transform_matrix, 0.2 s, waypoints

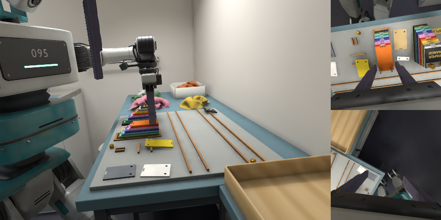R 370 -180 278, 0 0 -100, -71 -71 0, 128. L 343 249 78, 0 0 -100, -41 91 0, 68. Base. Camera 634 -414 294, -33 91 -26, 95 32 -7
right matrix: 0.707 -0.707 0.002 0.370 -0.707 -0.707 -0.001 -0.180 0.002 -0.001 -1.000 0.278; gripper: 0.128
left matrix: -0.913 -0.408 0.003 0.343 -0.408 0.913 0.002 0.249 -0.003 0.001 -1.000 0.078; gripper: 0.068
base: 0.000 0.000 0.000

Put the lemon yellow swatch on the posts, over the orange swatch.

right matrix: 0.718 -0.696 0.000 0.370 -0.696 -0.718 0.002 -0.180 -0.001 -0.001 -1.000 0.278
left matrix: -0.911 -0.412 0.003 0.350 -0.412 0.911 0.001 0.225 -0.004 0.000 -1.000 0.137
